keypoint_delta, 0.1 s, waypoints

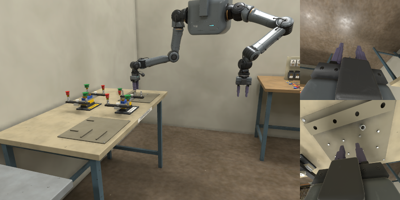R -142 463 1990, 0 100 0, 40 0 91, 35. L 616 406 1471, 0 100 0, -96 0 29, 41. Base. Camera 544, -1 28 96, 100 3 0

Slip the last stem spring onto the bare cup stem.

R486523559505499497497500500 L499500500502501501502500500 B500499500
